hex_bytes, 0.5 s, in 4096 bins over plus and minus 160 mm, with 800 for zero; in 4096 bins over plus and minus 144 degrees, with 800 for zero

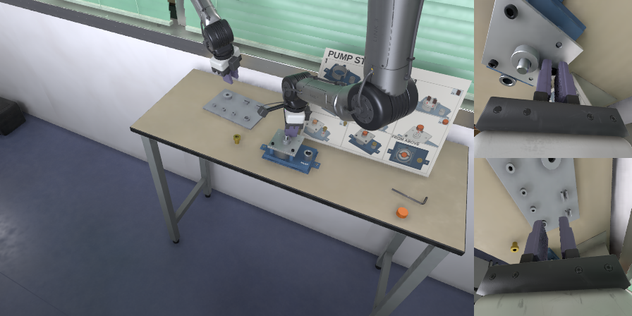R -23 649 1002, 19 97 17, 63 -26 73, 20. L 174 728 806, 0 100 0, 2 0 100, 9. Base. Camera 798, 0 73 69, 100 0 0

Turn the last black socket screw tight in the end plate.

800800800800800800C8F7F37F68007FF7FD9A4FFF800800800
